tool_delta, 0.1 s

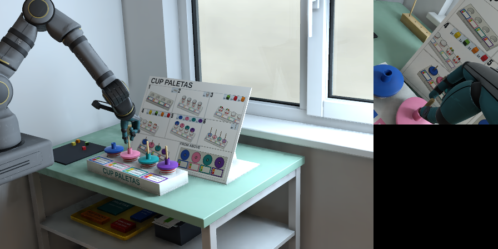R -213 528 1625, -18 98 11, 52 -1 85, 7, tips 13 25 104, 13 54 105, 6 36 62. Base. Camera 640, -2 29 96, 100 6 0

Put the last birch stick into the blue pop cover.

R517509464500502502502t500499500i500502500m500500499 B500500500
